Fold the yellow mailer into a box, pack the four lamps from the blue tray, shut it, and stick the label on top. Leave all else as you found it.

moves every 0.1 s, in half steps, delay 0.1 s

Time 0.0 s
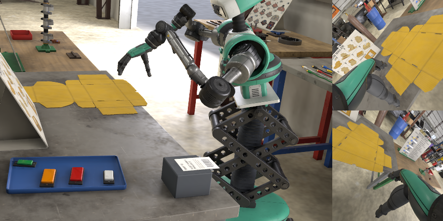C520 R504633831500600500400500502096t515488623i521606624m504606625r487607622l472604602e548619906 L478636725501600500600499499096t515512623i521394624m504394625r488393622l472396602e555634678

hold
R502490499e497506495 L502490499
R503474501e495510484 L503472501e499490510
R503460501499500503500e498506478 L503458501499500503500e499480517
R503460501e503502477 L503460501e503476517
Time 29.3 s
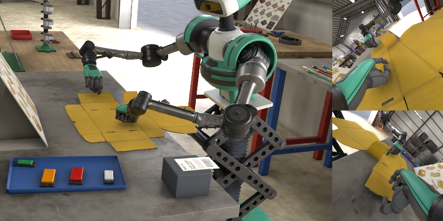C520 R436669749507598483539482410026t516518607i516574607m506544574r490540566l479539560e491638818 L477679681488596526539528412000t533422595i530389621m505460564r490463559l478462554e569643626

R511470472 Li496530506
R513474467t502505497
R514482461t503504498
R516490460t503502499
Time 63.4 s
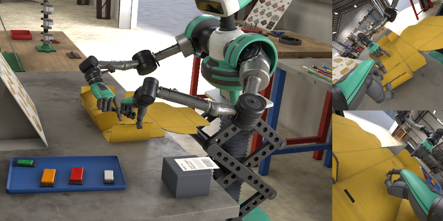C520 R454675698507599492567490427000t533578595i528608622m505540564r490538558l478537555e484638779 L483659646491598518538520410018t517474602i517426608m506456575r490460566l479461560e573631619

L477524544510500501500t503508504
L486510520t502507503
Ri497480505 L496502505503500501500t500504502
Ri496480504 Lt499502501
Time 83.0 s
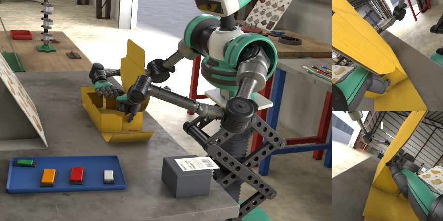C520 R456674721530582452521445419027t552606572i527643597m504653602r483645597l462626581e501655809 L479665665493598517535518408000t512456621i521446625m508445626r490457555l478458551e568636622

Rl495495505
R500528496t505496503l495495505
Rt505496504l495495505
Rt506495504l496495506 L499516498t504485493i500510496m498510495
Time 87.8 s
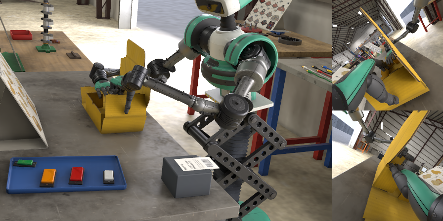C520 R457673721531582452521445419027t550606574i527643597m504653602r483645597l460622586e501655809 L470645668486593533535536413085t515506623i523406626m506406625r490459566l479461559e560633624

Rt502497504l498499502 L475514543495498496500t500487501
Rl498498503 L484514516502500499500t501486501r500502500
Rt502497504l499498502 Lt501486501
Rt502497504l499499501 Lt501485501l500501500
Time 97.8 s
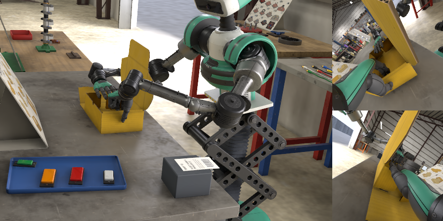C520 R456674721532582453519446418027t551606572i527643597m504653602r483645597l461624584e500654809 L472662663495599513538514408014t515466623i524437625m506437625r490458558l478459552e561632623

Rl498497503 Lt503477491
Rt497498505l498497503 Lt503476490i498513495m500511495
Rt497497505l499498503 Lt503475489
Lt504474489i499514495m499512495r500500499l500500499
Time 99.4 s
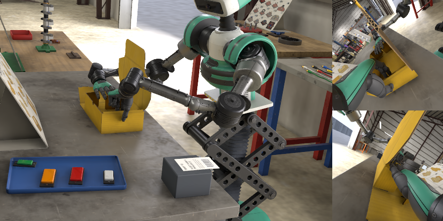C520 R456674721533582453518446418027t548606574i527643597m504653602r483645597l460623585e500654809 L472660663494599513537514408028t515474623i524430625m506430625r490459559l478459553e561632623

Lt500502501m500499500r500501504l500500503
Li500499500r500501505l500500503
Li500499501m501500501r500501503
Rt502497505 Ll500500502
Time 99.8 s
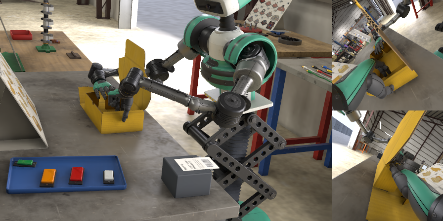C520 R456674721533582453518446418027t548606574i527643597m504653602r483645597l460623585e500654809 L472660663494599513537514408032t515476624i524428625m506429625r491460564l478459556e561632623

Li500500501r500500502l501501503
L497504499503500501500t500499500i500503500m500499500
Rt502497504l500499501 L496504498512500504500t501497500i500502500m500502500
Rt501497504 L496504498521500508500t501493499i500504499m499504499r499500498l500500499
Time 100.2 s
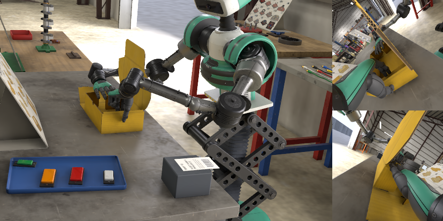C520 R456674721533582453518446418027t549606575i527643597m504653602r483645597l460623585e500654809 L472660663493598517537518409031t515475624i524429626m507428625r491460566l479460559e562633623

Rt502496504 L496504498524500509500l500500498
L497506499525500511500t501494499i499504499m500504499r500500497
Rt502497504 L496506500527500510500t501493498r500500497l500500498
L496508500524500509500t501492498i499504499m500503499l500500498
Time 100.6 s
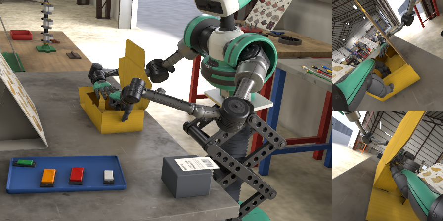C520 R456674721533582453518446418027t548606574i527643597m504653602r483645597l460623585e500654809 L472660663486593534535537414026t515472624i523431625m506432625r490460563l479460557e565637624

L497516502515500505500t500492498m500504499r500499497l500500498
L496524505m500503499l500499498
L494530506r500499498l501499498
Rt503496504l499500500 L493530509r500499498
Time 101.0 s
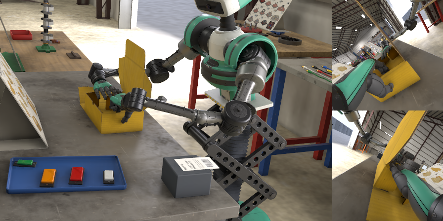C520 R456674721533582453518446418027t549606574i527643597m504653602r483645597l460623585e500654809 L472663663483590540534544417022t515471623i523433624m506434624r490459560l478459554e566640625

L493526509t500496500i500500501m500500501l500500499
Lt501497500
Lr500500501
Rt504497504 Li500501499m500501499r500501501l501500501
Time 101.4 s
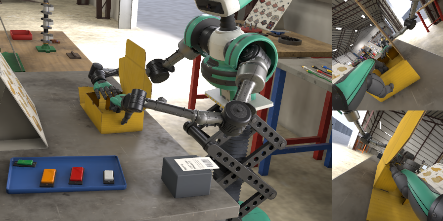C520 R456674721533582453518446418027t548606574i527643597m504653602r483645597l460623585e500654808 L471663663482590540534544417025t515472623i523432625m507433625r490458558l478459553e566640625

Rt503497504
Ll501500500
Rl499499501 Li500501500r499500500l500500499
Lt500496500r499500500
L493530511t500499500i500501500m500501500r500500501l500500501
L492534514t500501500i500499500m500499500r501500501
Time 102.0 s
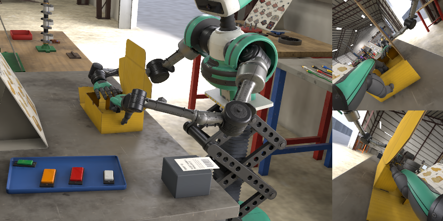C520 R456674721533582453518446418027t548606574i527643597m504653602r483645597l460623585e500654808 L471663663481590540534544417026t515473624i523432625m507433624r489457557l478459553e566640625

Rl500500501 L491540517i500498500m500498500
L491544520t500500499i500497500m500497500
L490544522t500499500i500497500m500497500r500500502
Rt504497504l501498503 L489544525t500503500i500494500m500493500r499501503l501500501
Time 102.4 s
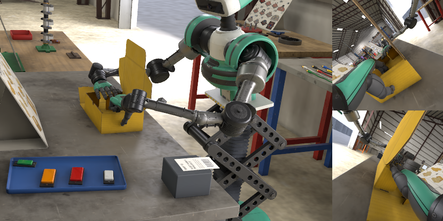C520 R457674721533582453518446418027t548606574i527643597m504653602r483645597l460623585e500654808 L471663664480590539534544417034t516479624i523430625m507430624r490457555l478459554e566640626

Rl501497503 Lt499504500i500493500r499502509l500500502
Rt504496504l501497503 L493544520504504491500t499503500i500495500m500495501
Rt504496504l499501498 Lr500502511
Rt504495504l499501498 Lr500501516l500500502
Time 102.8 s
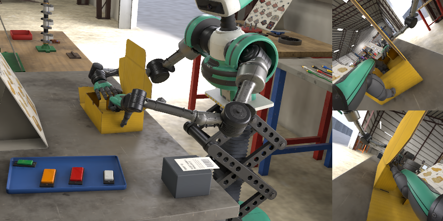C520 R457674721533582453518446418027t549606574i527643597m504653602r483645597l461620588e500654808 L470664666479590539534544417048t515486624i523423625m507424625r490458555l478459556e566641626

Rt507494505l499502497 L494538513t500497500r500501516
Lt500496500r500500517
Rt506495505l499501500 Lr500498517l501500501
Lt500496500r500498517
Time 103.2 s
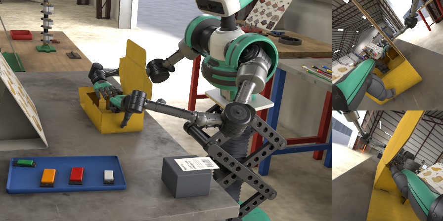C520 R456674721534582454517446418028t550605574i527643597m504653602r483645597l460623585e500654808 L470664665479589540534545417048t515486624i523423625m507423625r490461559l478460558e566641626

Rt504496505l499500500 L493536516500504488500t500499500i500502500m500504500r500498512l501501502
Rl500499501 L496526512495504487500i500504500r499499507
Rt503497504l500497503 L496516509488504484500r499499506
Rl500501498 L496504505484504484500t501493499i500501500m500502499r499499505l500501500
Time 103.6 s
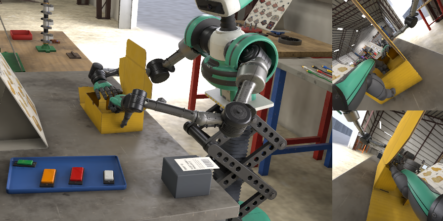C520 R456674721534582454517446418028t551605574i527643597m504653602r483645597l460622587e500654808 L470664665481591537535541416044t515485624i523426625m507427625r490461561l478461560e566640625

Rl499503496 L498496501484504484500t501488499i500502500m499504499r500499502l501500498e483474491
Rl499504494 L501496497486502488500t501488499i500503500
Rl499503495 L500502496485502490500t500490499i500504500m500504499r500499499l501500497
Rl499503495 L499502494486502492500t501491498i500504499m500504499l500500498
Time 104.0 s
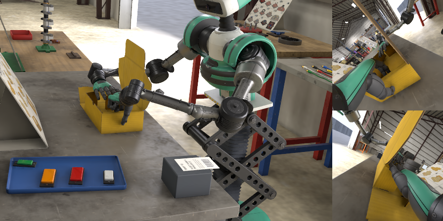C520 R456674721534582454517446418028t551605574i527643597m504653602r483645597l460622587e500654809 L471663664489596526537528411034t515478624i523429625m506430625r490460563l479461558e563635624

Rl499502495 L500502493486500492500t500492499i500504500m500506499
Rl500502495 L500504493487500494500t500492498i500504499
L500504496487500494500t500493499i500504500m500506499r500499499l500499499
Rl500501496 L498502497491500496500t500492498i500505499m500507498
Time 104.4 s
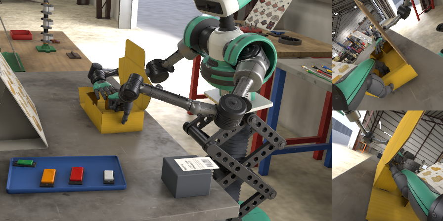C520 R456674721534582453517446418027t551606574i527643597m504653602r483645597l460624584e500654809 L472663663494599516537517409023t515470623i523433624m506433624r490459562l479461557e561633623

Rl500499499 L498502497t501493499i499506499m500508498
Rl500500498 Lt501492498i499506499m500508498
Rl500500499 Lt501491498i499505499m500507498l501500499
Rl500501500 Lt500490497i500505499m500507498r500500499
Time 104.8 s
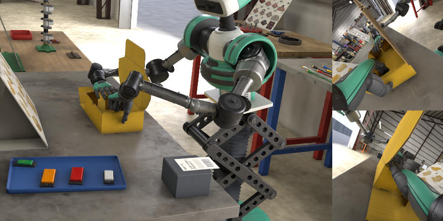C520 R456674721534582453517446418027t551606574i527643597m504653602r483645597l460623581e500654809 L472663662495599513537514408012t516466622i523438624m506439623r490459561l478460556e561633623

Rt501496505 Lt500488497i500505499m499506498
Rl500500502 Lt501487496i500505499m499507498l500500499
Lt501486495i500505499m499507498r500500499
Rl500499502 Lt501485495i499505499m500507498
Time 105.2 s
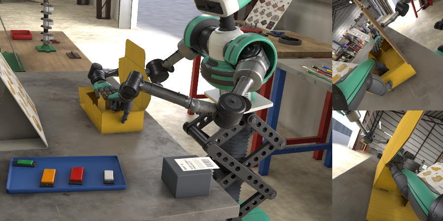C520 R456674721534582453517446418027t550606574i527643597m504653602r483645597l460624582e500654808 L472663662495599513537514408006t516463622i523443623m506443623r490459560l479460555e561633623

Rt501497505 Lt501483494i499505499m500507497
R504524500l499499502 Lt501482493i499506498m500508496r500500499l500500499
R504516500t500497505 Lt501480492i499507498m500509496r500499498
R502506499l500499502 Lt501481493l500499498
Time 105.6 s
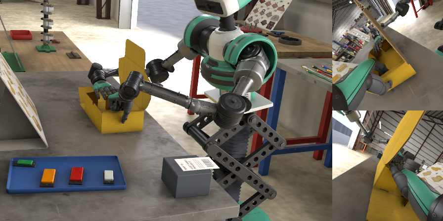C520 R456674721534582454517446418027t549606574i527643597m504653602r483645597l460623584e500654809 L472663662495599513537514408004t515463623i523444624m506444623r490458559l478460554e561633623

R502496499l500499502 Lt501485495i500505499m499507498r500499498
R502490499 Lt500487496i500503499m499506498r499499498l500499498
R502492499 Lt500489497
Rt500499502l501500500 L501504502t500491497i499502499m500505498
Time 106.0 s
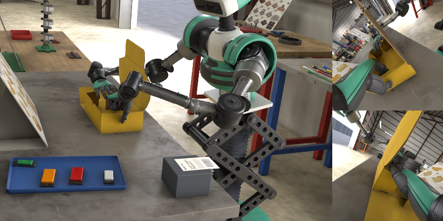C520 R456672721535582455518447417030t550603579i527643597m504653602r483645597l460622586e500654809 L472663662495599513537514408005t515463623i523443624m506444624r490457556l478458551e561633623

R500498500t504501497 L500512500
Rt505502496 L502520499t500492497
Rt505501496l500500499 L502526499t500493498m500504498
L502532499i500502500
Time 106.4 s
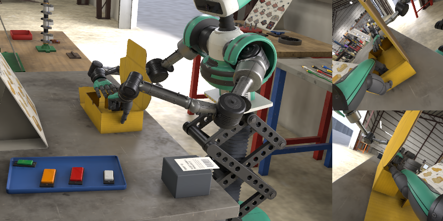C520 R457671721534582455518447417029t555604575i527643597m504653602r483645597l461622586e500654809 L472664662494599513537514408005t515463623i523443624m506444624r489457556l478458551e562633623

Rt501500499 L502538496t501492498m500503499
L502544496
hold
Lt501492497
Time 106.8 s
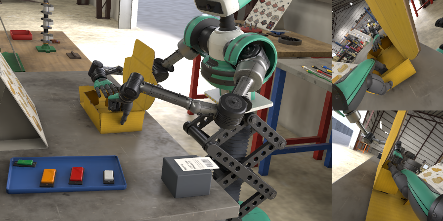C520 R457671721534582455518447417029t556604574i527643597m504653602r483645597l460622585e500654809 L471664662491599512537515408006t516464623i523443625m506444624r489456555l478458551e562633623

hold
hold
Lt500492498
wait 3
R493502497
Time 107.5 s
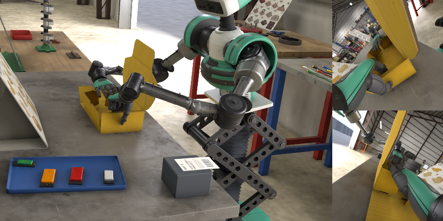C520 R457672721534582455518447417029t556604574i527643597m504653602r483645597l460622585e500654809 L471664662491599512537515408006t516465623i523443624m506444624r489456555l478458551e562634623

hold
R493504497
hold
hold
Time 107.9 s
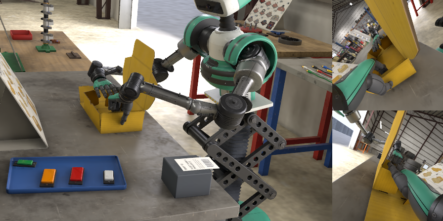C520 R456672721534582455518447417029t556604574i527643597m504653602r483645597l460622585e499654808 L471664662491599512537515408006t516465623i523443624m506444624r489456555l478458551e562634623

Rt499500500
L504530495
L504520495
Rt501500500 L502510496
R499500498t502500500 L502500496
Rt500501500 L502500496t501491498i500503499m499505499
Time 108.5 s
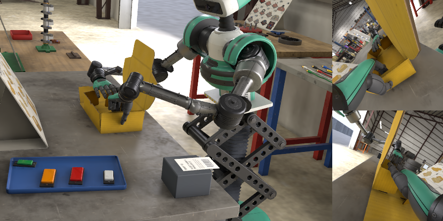C520 R456672721534582455518447417029t556604574i527643597m504653602r483645597l460622585e499654808 L471664662493599512537514408006t515464623i523443625m506443625r489456556l478458551e562633623

Lm499505498
Rt500499500
Rt499500500 Lt501490497i499504499m500506498
hold
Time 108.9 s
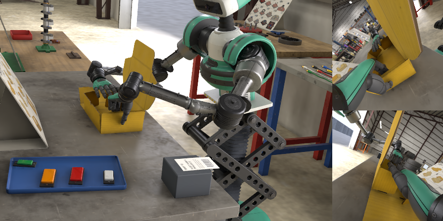C520 R456672721534582455518447417029t556604574i527643597m504653602r483645597l460622585e499654808 L472664661494599513537514408006t515464624i523443625m506444625r489457556l478458551e562633623

hold
L500510500
L500518500
L502526499
L502534499
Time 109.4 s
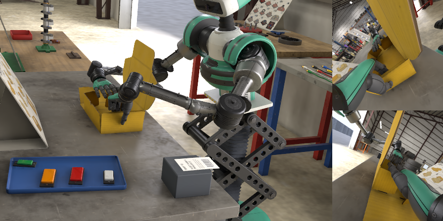C520 R456672721534582455518447417029t555604574i527643597m504653602r483645597l460622585e499654808 L472664661493599513537514408005t515464624i523444625m506444625r489457556l478458551e562633623

L502542499
L502548499
L502548499
hold
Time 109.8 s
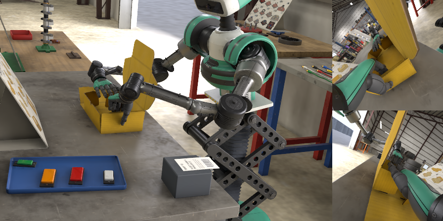C520 R456672721534582455518447417029t555604574i527643597m504653602r483645597l460622585e499654808 L471665662491599512537515408005t516465624i523444625m506445625r489456555l478458551e562634623

hold
hold
hold
hold
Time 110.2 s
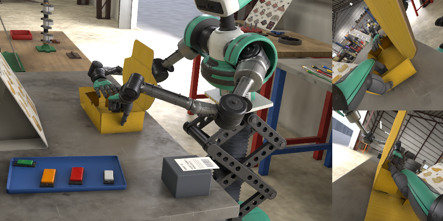C520 R456672721534582455518447417029t555604574i527643597m504653602r483645597l460622585e499654808 L471665662491599512537515408005t516465624i523444625m506445625r489456555l478458551e562634623

hold
R495482496
R495462496
R496452498
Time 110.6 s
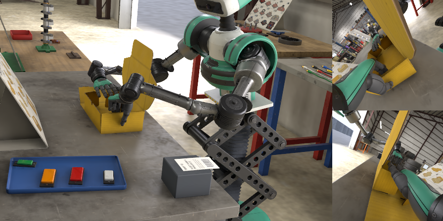C520 R456669721534582455518447417029t555604574i527643597m504653602r483645597l460622585e499653809 L471665662491599512537515408005t516465624i523445625m506445625r489456555l478458551e562634623

R491454505501500502500
R470460532502498508500
R449466563505496516500e480462526
R438470579507496519500
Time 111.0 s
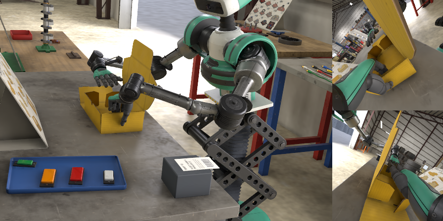C520 R453659726531584456521449417029t555604574i527643597m504653602r483645597l460622585e496648812 L471665662491599512537515408005t516465624i523445625m506445625r489456555l478458551e562634623

R437470582508496521500
R439472581510496520500
R442472574509498518500
R461482544504498511500
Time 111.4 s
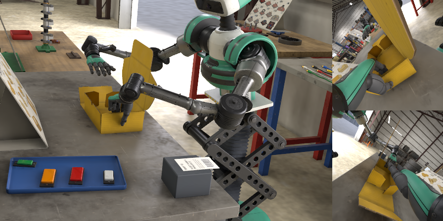C520 R440652745518590461531457415029t555604574i527643597m504653602r483645597l460622585e492640816 L471665662491599512537515408005t516465624i523445625m506445625r489456555l478458551e562634623

R484496512
hold
hold
hold
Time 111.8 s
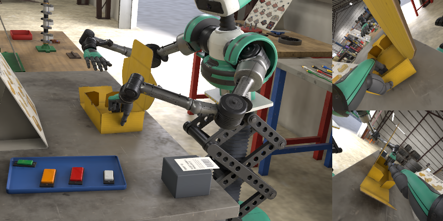C520 R437651749515591462533459415029t555604574i527643597m504653602r483645597l460622585e491638817 L471665662491599512537515408005t516465624i523445625m506445625r489456555l478458551e562634623

hold
hold
R493504497
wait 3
Rt504498501i500499502
Rt519481512i499491511m501494506r500491508l500499502
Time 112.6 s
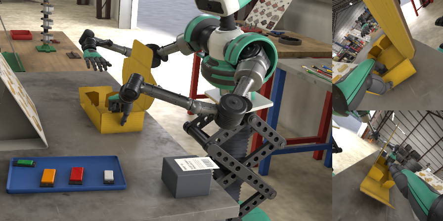C520 R437651749515591462533459415029t555604574i527643597m504653602r483645597l460622585e491638816 L471665662491599512537515408005t516465624i523445625m506445625r489456555l478458551e562634623

Rt522452530i498479519m501482515r502455523l502481515
Rt500424544i498472521m502466520r505411506l511438514
Rt457410540i498474516m501464517r507410467l517421485
Rt445429521i499484508r505443450l514441461
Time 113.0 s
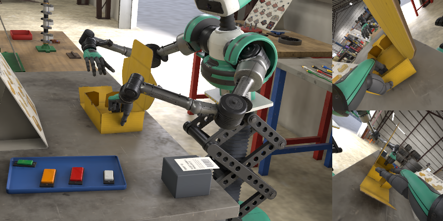C520 R437651749515591462533459415060t572546612i524617619m506627621r486574616l468580604e491638816 L471665662491599512537515408005t516465624i523445625m506445625r489456555l478458551e562634623

Rt458457504m500486502l510477464
Rt482480497l505498482
Rt491492498r500500494
R497496472503500501500t493507500i500495501m500494500l501501497
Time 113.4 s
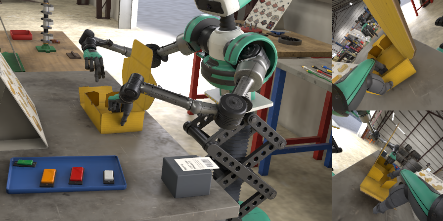C520 R437651749515591462533459415096t521488623i524606624m506607625r490539570l478539562e491638816 L471665662491599512537515408005t516465624i523445625m506445625r489456555l478458551e562634623

R496482428505498501500t495512501i500489501m500489500
R499480398507496500500t497505501i500496501m500495500r500500498l500500499
R504494390508496502500t499507502i500495501m500494501r500500497l500500498
R509516399510498505500t500502500i500497500m501496500r500500499l501500500
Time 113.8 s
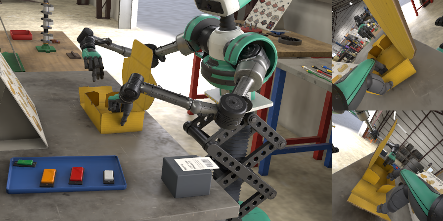C520 R437648734515593466535463414087t515496625i524599626m506599625r490540566l479539560e486637805 L471665662491599512537515408005t516465624i523445625m506445625r489456555l478458551e562634623

R512534411512500504500t500503500i500499500m500498500
R511544426509502504500t500505500i500499500m500498500r500501499l500500499e496506470
R513552443507500503500t500499499i500500499m500499500r500500501l500500501
R515544451504500502500t500500499i500500499m500498500l500499500
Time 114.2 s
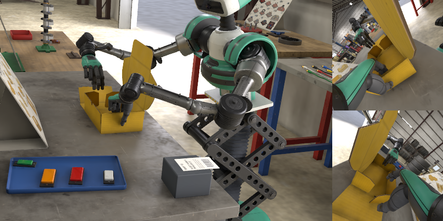C520 R441654716512596474536471412079t515502625i523596626m506595625r490540565l479539559e485638798 L471665662491599512537515408005t516465624i523445625m506445625r489456555l478458551e562634623

R518524445t500504500i500498500m500496500r500500499l500500499
R520508439t500498500i500499500m501500500r500501500l501500500
R520502439t500498500m500501500
R515502444r500500501l500500501
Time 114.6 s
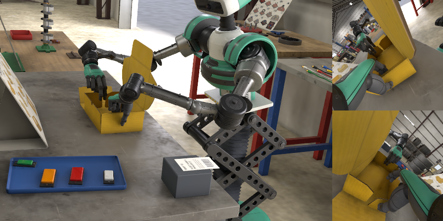C520 R445659705511596475537472411077t515501625i523594625m507593625r490540565l479539559e485640791 L471665662491599512537515408005t516465624i523445625m506445625r489456555l478458551e562634623

R513502448t500498500
R509502460
R503504477
R491496505t500501500
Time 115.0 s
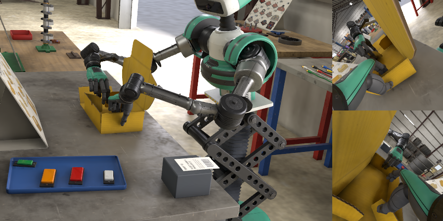C520 R449658696511596475537472411082t515497624i523594625m506594625r490540566l478539560e485640786 L471665662491599512537515408005t516465624i523445625m506445625r489456555l478458551e562634623

R483480534t500502500
R478460548499500498500
R478442548495500496500
R474446558493500497500
